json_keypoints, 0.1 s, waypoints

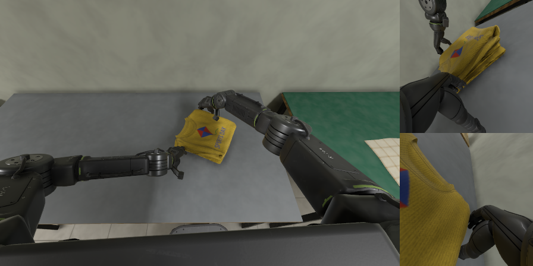R 688 -71 73, 27 -13 -95, 55 84 4, 47, tips 13 10 105, 17 69 106, 3 69 105, -10 69 102, -23 72 92. L 416 68 52, 0 0 -100, -90 43 0, 81, tips 13 10 103, 18 -88 104, 4 -89 106, -10 -90 102, -24 -88 86. Base. Head -3 55. Camera 127 -3 685, 57 -3 -82, -5 -100 0
{"right": {"points": [656.1, -55.4, 187.6, 670.0, -98.7, 71.7, 706.5, -42.9, 74.4], "thumb": [12.7, 9.7, 104.9], "index": [17.4, 69.0, 105.7], "middle": [3.2, 69.2, 105.3], "ring": [-10.2, 69.3, 102.4], "little": [-23.1, 71.6, 91.8]}, "left": {"points": [416.0, 68.4, 172.4, 370.7, 89.8, 52.3, 461.6, 46.7, 52.4], "thumb": [12.7, 10.0, 103.4], "index": [17.9, -88.4, 104.5], "middle": [3.5, -89.2, 105.7], "ring": [-10.2, -89.5, 102.3], "little": [-23.5, -87.8, 85.8]}, "base": [0.0, 0.0, 0.000], "head": [-0.053, 0.960]}

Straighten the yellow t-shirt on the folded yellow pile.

{"right": {"points": [649.6, -52.7, 188.1, 661.6, -95.7, 71.7, 699.2, -39.7, 74.5], "thumb": [12.8, 9.4, 104.9], "index": [17.4, 68.8, 105.7], "middle": [3.2, 69.8, 105.3], "ring": [-10.3, 69.8, 102.4], "little": [-22.9, 70.6, 91.8]}, "left": {"points": [423.7, 65.0, 175.7, 378.7, 86.3, 55.7, 468.5, 43.4, 55.6], "thumb": [12.8, 10.1, 103.7], "index": [17.8, -89.1, 104.5], "middle": [3.6, -88.6, 105.6], "little": [-23.7, -87.6, 85.5]}, "base": [0.0, -0.3, 0.000], "head": [-0.046, 0.960]}
